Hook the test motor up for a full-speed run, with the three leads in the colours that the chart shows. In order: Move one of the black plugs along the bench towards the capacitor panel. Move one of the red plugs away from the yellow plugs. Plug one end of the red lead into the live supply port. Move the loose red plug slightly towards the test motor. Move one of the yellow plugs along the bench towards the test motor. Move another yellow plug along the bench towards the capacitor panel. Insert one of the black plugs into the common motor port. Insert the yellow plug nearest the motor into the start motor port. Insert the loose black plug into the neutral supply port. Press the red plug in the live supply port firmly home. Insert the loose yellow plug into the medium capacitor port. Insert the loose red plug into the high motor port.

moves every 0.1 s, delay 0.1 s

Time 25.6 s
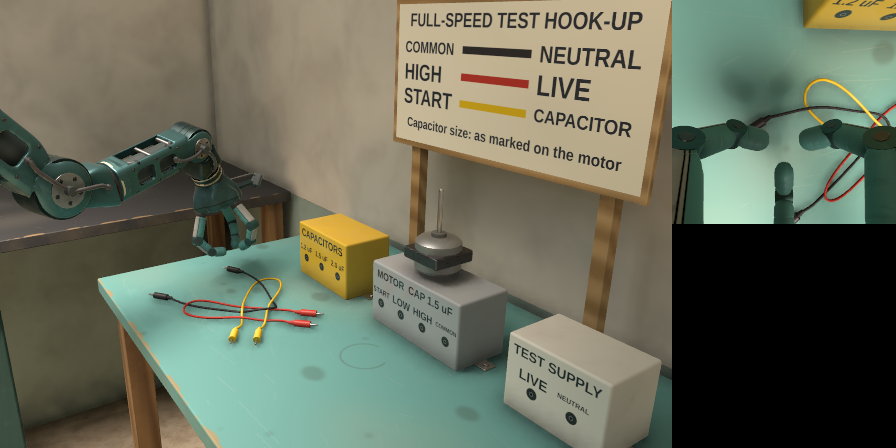C519 R450610537531594490506488401032t500476636i521512637m479512637e395559472

R511497489488472483500
R511497490488471484500
R511497490488471484500
R512497491488471484500
R512499490488471484500
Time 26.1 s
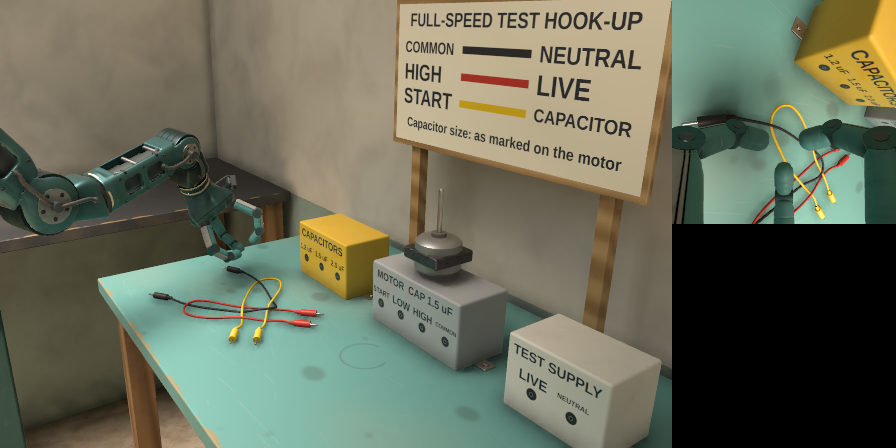C519 R456608532562579496546460421032t500476636i521512637m479512637e391563468

R512499491488471485500
R511500490488470486500
R510500491488470486500
R510500490488469486500
R510500489488469487500
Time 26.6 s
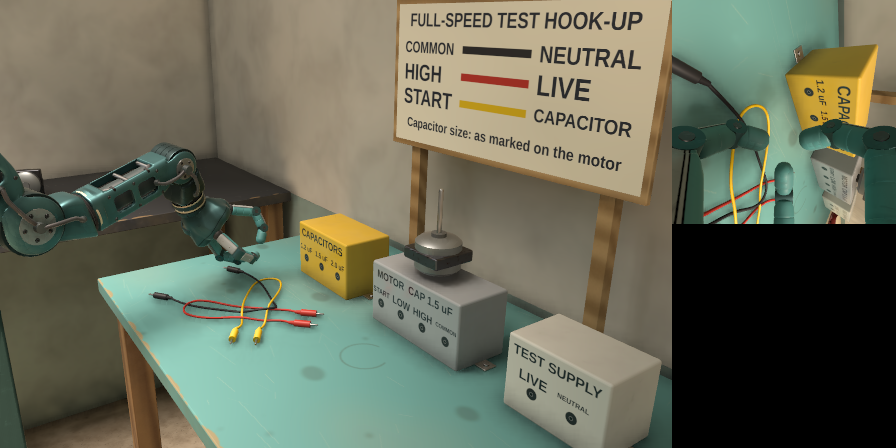C519 R463607528577561519563432462032t500476636i521512637m479512637e388568460

R510501487488470487500
R509501487489470487500
R509502486488469488500
R510501485488469488500
R510501485488470487500
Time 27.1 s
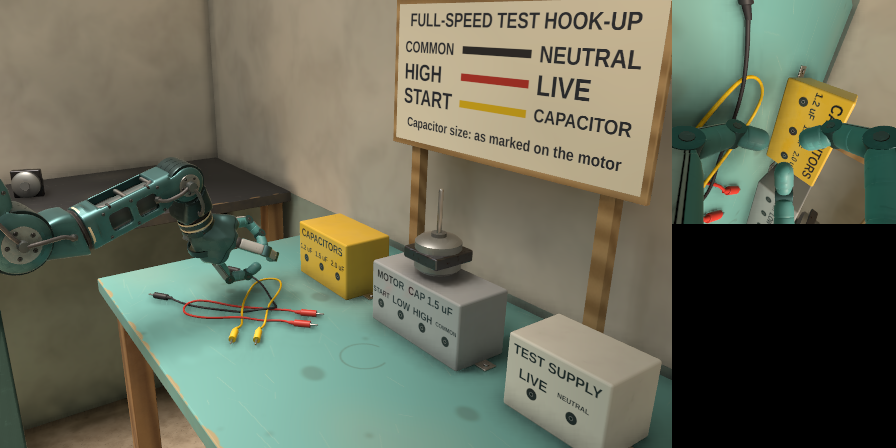C519 R468608521570551549553416512032t500476636i521512637m479512637e388572452

R510500485488470487500
R511500485487470487500
R511499485486470488500
R511499486486470488500
R510499487486470488500
